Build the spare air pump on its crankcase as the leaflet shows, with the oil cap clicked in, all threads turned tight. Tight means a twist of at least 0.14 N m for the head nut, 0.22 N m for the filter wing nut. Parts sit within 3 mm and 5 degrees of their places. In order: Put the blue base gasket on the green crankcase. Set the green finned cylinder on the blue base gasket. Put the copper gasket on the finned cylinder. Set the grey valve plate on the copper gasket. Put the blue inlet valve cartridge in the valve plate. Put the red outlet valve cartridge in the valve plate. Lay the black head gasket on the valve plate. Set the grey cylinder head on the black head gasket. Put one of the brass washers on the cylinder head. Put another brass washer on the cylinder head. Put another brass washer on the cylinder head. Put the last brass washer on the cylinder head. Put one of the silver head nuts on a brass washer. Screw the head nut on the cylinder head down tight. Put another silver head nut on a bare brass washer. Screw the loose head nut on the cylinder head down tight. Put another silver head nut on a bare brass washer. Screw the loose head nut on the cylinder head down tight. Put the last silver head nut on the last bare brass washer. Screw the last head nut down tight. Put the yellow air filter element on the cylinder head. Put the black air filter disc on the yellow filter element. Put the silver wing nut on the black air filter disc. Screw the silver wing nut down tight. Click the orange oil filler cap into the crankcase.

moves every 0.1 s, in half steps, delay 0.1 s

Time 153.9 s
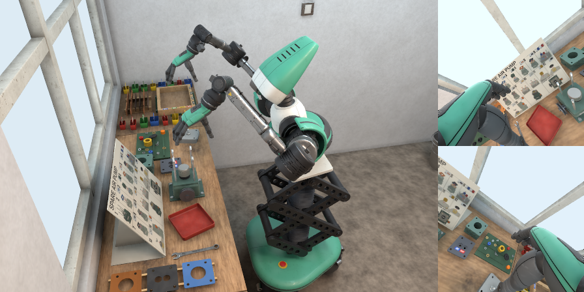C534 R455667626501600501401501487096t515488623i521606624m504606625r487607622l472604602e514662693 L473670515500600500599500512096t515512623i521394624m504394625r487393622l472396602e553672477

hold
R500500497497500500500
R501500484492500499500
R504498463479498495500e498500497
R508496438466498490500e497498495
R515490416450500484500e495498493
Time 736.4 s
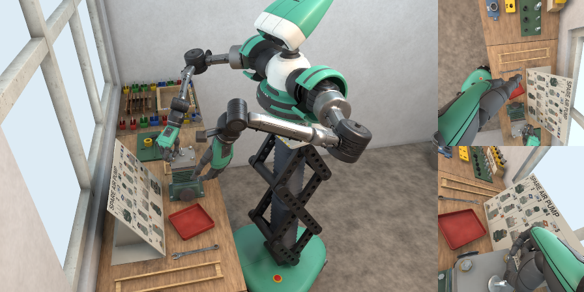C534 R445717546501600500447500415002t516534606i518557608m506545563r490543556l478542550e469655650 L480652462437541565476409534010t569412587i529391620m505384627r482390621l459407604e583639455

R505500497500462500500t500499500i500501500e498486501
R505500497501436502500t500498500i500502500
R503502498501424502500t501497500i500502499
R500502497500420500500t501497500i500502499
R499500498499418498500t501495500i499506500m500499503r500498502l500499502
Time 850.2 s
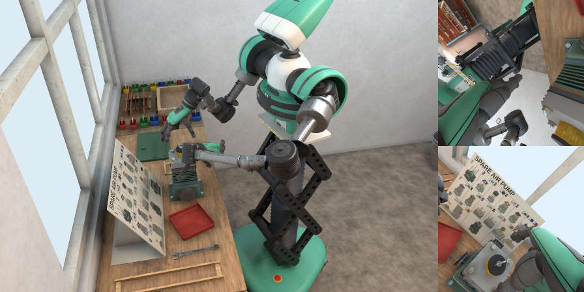C534 R454696554500600500407500464096t515490624i524604625m506605625r490540566l479539560e498704624 L480706551480521596414449494010t569412587i529391620m505384627r482390621l459407604e543665471

R503500500500464500500t500512500i500489500m500488500
R501500502498464501500t500512500i500489500m500488500
R501500502498464501500t500512500i500490500m500488500
R503500500500462500500t500512500i500489500m500488500
R503502500500462500500t500511500i500489500m500488500
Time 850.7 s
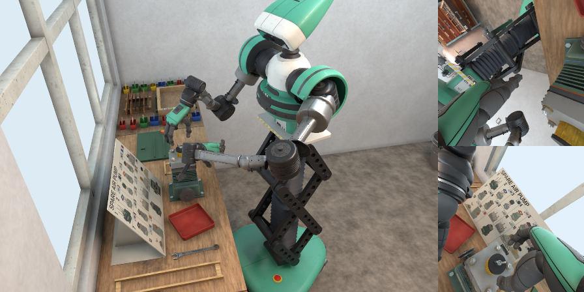C534 R455697554500600500423500436059t515510625i523584626m506584625r490540566l479539560e497704629 L480706551480521596414449494010t569412587i529391620m505384627r482390621l459407604e543665470

R500500500499464498500t500509500i500488500m500488500
R500500500499464498500t500507500i500494500m500495500
R501500502500470500500t500503500i500495500m500496500
R503500500500476500500t500499500i500498500m500499500
R502500499500486500500t500506499i500494499m500495499r500500499l500500499
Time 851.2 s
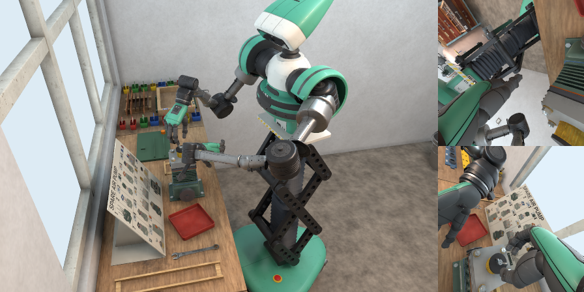C534 R455697554500600501450501414032t515523625i523570626m506570625r490540566l479539560e495703633 L480706551480521596414449494010t569412587i529391620m505384627r482390621l459407604e543665470

R500498500t500502500i500499500m500499500r499500500l500499500
Ri500501500
Rl500500501
hold
Re515512483
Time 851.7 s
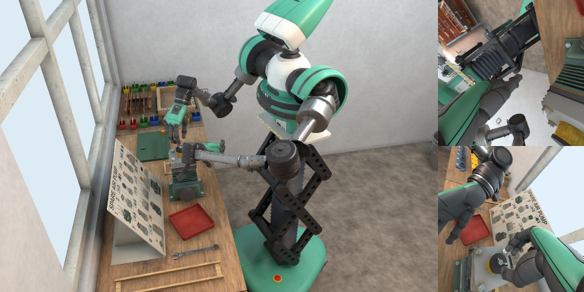C534 R455697554500600500453501412029t515525625i523569626m506569625r490540566l478539560e495702633 L480706551480521596414449494010t569412587i529391620m505384627r482390621l459407604e543665470

R500502500e531524457
Re540526443
Re543522439
Re543516439
R501502502e543512439
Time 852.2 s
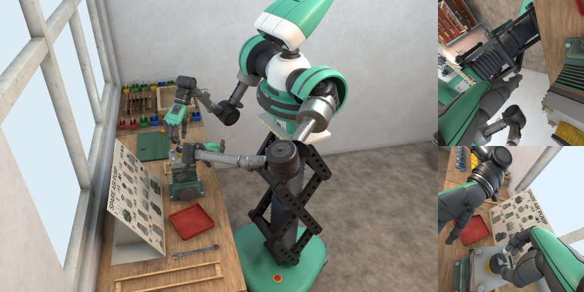C534 R455697554500600500453500412029t515525625i523569626m506569625r490540566l478539560e505708618 L480706551480521596414449494010t569412587i529391620m505384627r482390621l459407604e543665470

R501500502e531506454
hold
hold
R500506500500492500500e490498517
R499516498500482500500e482498534
